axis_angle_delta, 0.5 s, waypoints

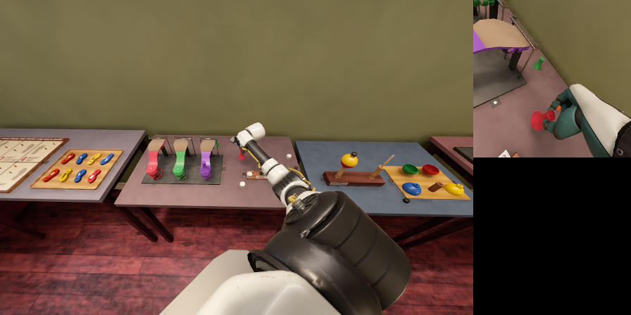R 510 -550 111, -1 0 -100, 93 -37 -1, 6, tips 17 30 124, 17 59 126, 6 45 63, -10 42 56, -21 41 51. Base. Head -44 46. Camera 50 -62 758, 50 -48 -73, -69 -72 0

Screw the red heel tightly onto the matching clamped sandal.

position: 2.1 10.2 9.4; rotation: 0.05 0.08 1.00 33.3; gripper: 0.0; thumb: 0.2 1.9 -0.6; index: 0.2 -2.0 -0.8; middle: 0.0 0.0 0.0; ring: 0.0 0.1 0.0; little: 0.0 0.0 0.0
base: 0.0 0.0 0.0
head: 0.1 0.0
